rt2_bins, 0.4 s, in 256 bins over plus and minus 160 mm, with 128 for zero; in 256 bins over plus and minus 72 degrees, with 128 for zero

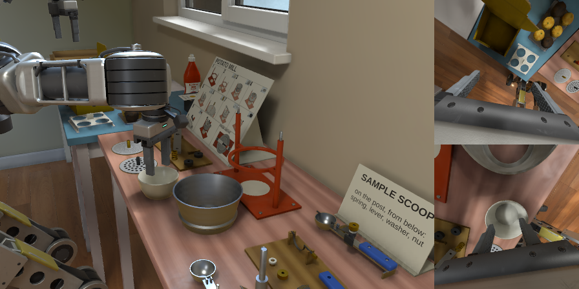R 329 -260 77, 0 0 -100, -92 -39 0, 52. L 380 420 299, 0 0 -100, 16 -99 0, 110. Base. Camera -92 -1003 494, 58 71 -39, 78 -63 1

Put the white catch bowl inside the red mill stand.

0 128 128 112 128 128 128 134 128 128 128 128 128 128 0 128 128 128
